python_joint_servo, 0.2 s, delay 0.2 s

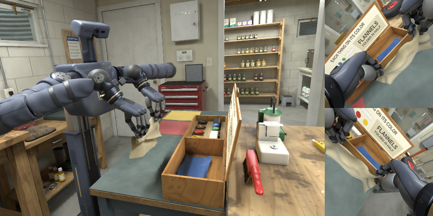R joints 55 73 -43 123 -108 72 -152, 487 -286 178, 2 0 -100, 95 32 2, 0, tips 18 43 122, 24 58 126, 5 58 125, -13 51 122, -27 53 109. L joints 93 5 -86 105 55 -94 90, 469 -107 178, 2 0 -100, -99 15 -2, 0, tips 16 -41 125, 21 -53 126, 2 -48 125, -13 -47 122, -28 -49 110. Torso joints 716. Base. Camera 854 -855 432, -41 88 -25, 91 41 -7
right.servo_j([0.964, 1.270, -0.756, 2.151, -1.893, 1.261, -2.661])
right.gripper.move(0.000)
right.move_thumb(0.018, 0.043, 0.122)
right.move_index(0.024, 0.058, 0.126)
right.move_middle(0.005, 0.058, 0.125)
right.move_ring(-0.013, 0.051, 0.122)
right.move_little(-0.027, 0.053, 0.109)
left.servo_j([1.620, 0.080, -1.507, 1.830, 0.967, -1.635, 1.563])
left.gripper.move(0.000)
left.move_thumb(0.016, -0.041, 0.125)
left.move_index(0.021, -0.053, 0.126)
left.move_middle(0.002, -0.048, 0.125)
left.move_ring(-0.013, -0.047, 0.122)
left.move_little(-0.028, -0.049, 0.110)
torso.move(0.716)
base.move(0.000, 0.000, 0.000)

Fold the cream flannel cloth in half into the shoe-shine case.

right.servo_j([0.930, 1.359, -0.754, 2.215, -1.821, 1.275, -2.666])
right.move_thumb(0.019, 0.070, 0.108)
right.move_index(0.020, 0.039, 0.117)
right.move_middle(0.004, 0.049, 0.121)
right.move_ring(-0.013, 0.052, 0.122)
left.servo_j([1.591, 0.023, -1.491, 1.844, 1.026, -1.696, 1.622])
left.move_thumb(0.020, -0.078, 0.106)
left.move_index(0.019, -0.028, 0.115)
left.move_middle(0.005, -0.040, 0.120)
